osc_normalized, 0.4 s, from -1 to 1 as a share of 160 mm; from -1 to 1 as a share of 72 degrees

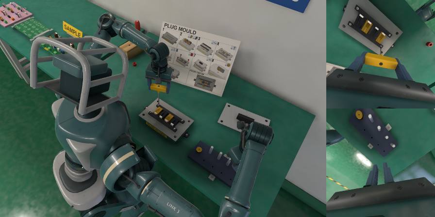R 381 -401 181, -1 0 -100, 97 -24 -1, 16. L 365 77 163, -1 -1 -100, -64 77 0, 75. Base. Camera -48 -517 944, 37 49 -79, 82 -57 2

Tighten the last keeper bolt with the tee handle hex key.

[0.000, 0.000, 0.000, 0.000, 0.000, 0.000, 0.71, -0.013, 0.007, -0.002, 0.001, 0.009, 0.642, -0.20, 0.000, 0.000, 0.000]
